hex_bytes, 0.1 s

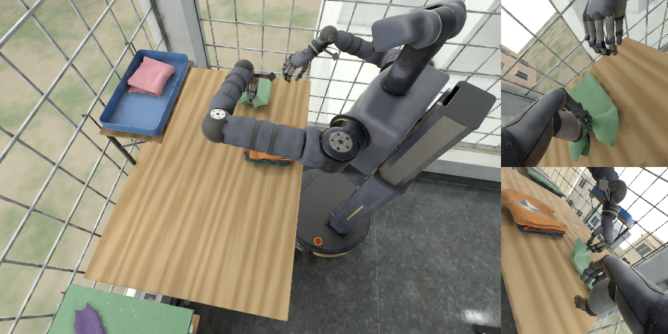R 177 852 886, -23 97 -11, -88 -26 -40, 31, tips 15 24 124, 21 70 125, 4 70 125, -13 70 122, -28 72 109. L -4 858 804, -2 99 -11, -21 -11 -97, 1, tips 14 -35 125, 21 -50 126, 4 -52 125, -13 -47 122, -28 -49 109. Base. Camera 934, -2 89 46, 100 2 0

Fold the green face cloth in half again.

800800800800800800AE28008008008008008008008008008008008008008008008057A87BF7A9800800FFF800800800800800800800800800800800800800800800800800800
